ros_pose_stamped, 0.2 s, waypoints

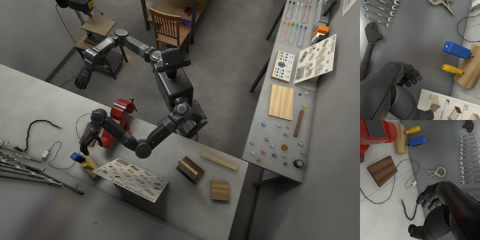R 539 -274 332, 50 -28 -82, 50 87 0, 44, tips 15 17 124, 21 76 125, 4 76 125, -13 77 121, -27 78 110. L 579 203 337, 8 46 -89, -99 -10 -13, 66, tips 15 -6 124, 21 -88 126, 4 -87 125, -13 -87 122, -28 -90 109. Base. Camera 228 670 1380, -16 -37 -91, -91 40 -1
right_pose: {position: {x: 0.5392, y: -0.2745, z: 0.3316}, orientation: {x: 0.244, y: 0.922, z: -0.077, w: 0.291}}
right_gripper: {position: 0.0444}
right_thumb: {thumb_x: 0.0150, thumb_y: 0.0170, thumb_z: 0.1245}
right_index: {index_x: 0.0212, index_y: 0.0763, index_z: 0.1251}
right_middle: {middle_x: 0.0040, middle_y: 0.0764, middle_z: 0.1249}
right_ring: {ring_x: -0.0126, ring_y: 0.0769, ring_z: 0.1214}
right_little: {little_x: -0.0272, little_y: 0.0785, little_z: 0.1095}
left_pose: {position: {x: 0.5794, y: 0.2028, z: 0.3368}, orientation: {x: -0.730, y: 0.640, z: 0.125, w: 0.202}}
left_gripper: {position: 0.0658}
left_thumb: {thumb_x: 0.0147, thumb_y: -0.0064, thumb_z: 0.1244}
left_index: {index_x: 0.0209, index_y: -0.0875, index_z: 0.1255}
left_middle: {middle_x: 0.0037, middle_y: -0.0870, middle_z: 0.1253}
left_ring: {ring_x: -0.0129, ring_y: -0.0875, ring_z: 0.1220}
left_little: {little_x: -0.0279, little_y: -0.0896, little_z: 0.1089}
base: {forward: 0.0000, left: 0.0000, turn_left: 0.000}

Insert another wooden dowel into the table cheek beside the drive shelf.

right_pose: {position: {x: 0.5393, y: -0.2746, z: 0.3314}, orientation: {x: 0.244, y: 0.922, z: -0.077, w: 0.292}}
right_gripper: {position: 0.0442}
right_thumb: {thumb_x: 0.0148, thumb_y: 0.0168, thumb_z: 0.1244}
right_index: {index_x: 0.0212, index_y: 0.0762, index_z: 0.1250}
right_middle: {middle_x: 0.0044, middle_y: 0.0765, middle_z: 0.1249}
right_ring: {ring_x: -0.0126, ring_y: 0.0776, ring_z: 0.1215}
right_little: {little_x: -0.0272, little_y: 0.0786, little_z: 0.1095}
left_pose: {position: {x: 0.5702, y: 0.2117, z: 0.3421}, orientation: {x: -0.784, y: 0.587, z: 0.116, w: 0.167}}
left_gripper: {position: 0.0659}
left_thumb: {thumb_x: 0.0151, thumb_y: -0.0064, thumb_z: 0.1242}
left_middle: {middle_x: 0.0037, middle_y: -0.0870, middle_z: 0.1250}
left_ring: {ring_x: -0.0130, ring_y: -0.0876, ring_z: 0.1221}
left_little: {little_x: -0.0278, little_y: -0.0894, little_z: 0.1085}
base: {forward: 0.0001, left: -0.0001, turn_left: 0.000}
